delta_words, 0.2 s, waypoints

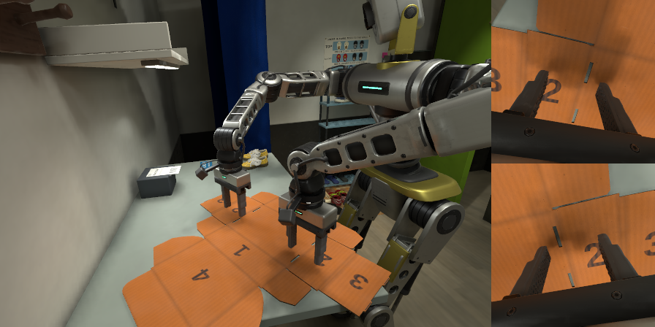R -58 378 616, 0 100 0, -65 0 76, 60. L 105 376 424, 0 100 0, -65 0 76, 60. Base. Camera 412, -2 36 93, 100 7 0

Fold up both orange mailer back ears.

R right 1 down 16 tipaway 0 L down 17 tipaway 0 B500500500
